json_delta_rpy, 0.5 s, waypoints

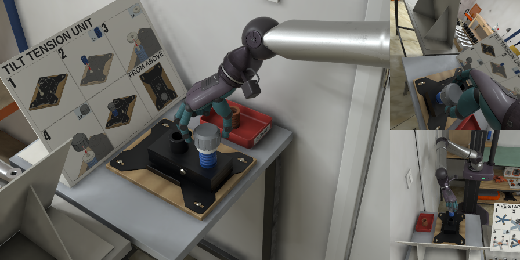R 606 -145 133, 0 -2 -100, 76 66 -1, 60, tips 15 9 124, 24 84 126, 6 84 126, -10 40 66, -21 39 60. Camera 52 450 819, 54 -55 -64, -74 -67 -6

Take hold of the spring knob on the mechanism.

{"arm": {"position": {"x": -1.3, "y": 0.4, "z": -0.4}, "rotation": {"roll": 1.0, "pitch": -0.2, "yaw": 49.8}, "thumb": {"thumb_x": 0.0, "thumb_y": -0.2, "thumb_z": 0.0}, "index": {"index_x": 0.0, "index_y": 0.1, "index_z": 0.0}, "middle": {"middle_x": 0.0, "middle_y": 0.1, "middle_z": 0.0}, "ring": {"ring_x": 0.0, "ring_y": -0.1, "ring_z": -0.1}, "little": {"little_x": 0.3, "little_y": -0.1, "little_z": 0.1}}}
